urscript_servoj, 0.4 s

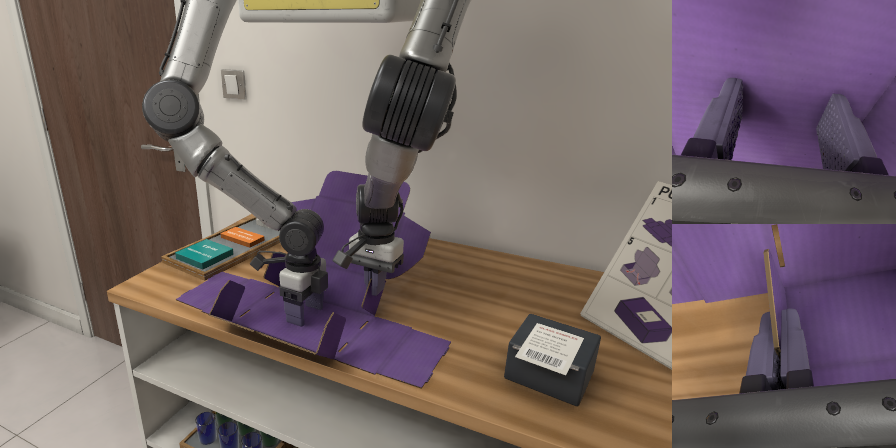R joints -53 3 -24 101 -21 -53 32, -44 -114 73, -1 -1 -100, 3 100 -1, 2. L joints -36 6 -56 75 -33 -53 -18, -110 11 15, 0 0 -100, 100 -1 0, 60. Torso joints 729. Base. Camera -866 -491 581, 80 45 -38, 49 -87 -1
servoj([-0.9262, 0.0603, -0.4116, 1.7649, -0.3708, -0.9237, 0.5635]) # right
rq_move(249) # right
servoj([-0.6336, 0.1112, -0.9707, 1.3094, -0.5784, -0.9281, -0.3122]) # left
rq_move(93) # left
set_torso([0.729])
set_base([0.000, 0.000, 0.0000])

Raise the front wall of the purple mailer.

servoj([-0.9955, 0.0244, -0.3768, 1.6233, -0.5927, -0.6148, 0.7009]) # right
rq_move(255) # right
servoj([-0.6252, 0.1038, -0.9634, 1.2877, -0.5822, -0.9105, -0.2956]) # left
rq_move(92) # left
set_torso([0.727])
set_base([0.000, 0.000, -0.0001])
